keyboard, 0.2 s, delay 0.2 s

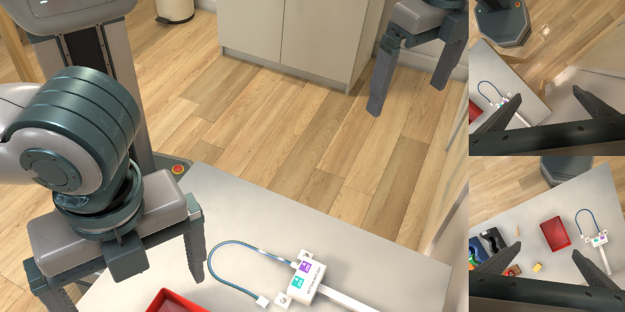R -112 466 220, 0 100 0, 88 0 47, 128. L 277 453 560, 0 100 0, 88 0 47, 128. Base. Camera 1496, -1 73 68, 100 1 0

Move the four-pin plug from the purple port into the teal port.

R> a1 r2 w2 L> a1 r2 w2 B -1 0 0.0
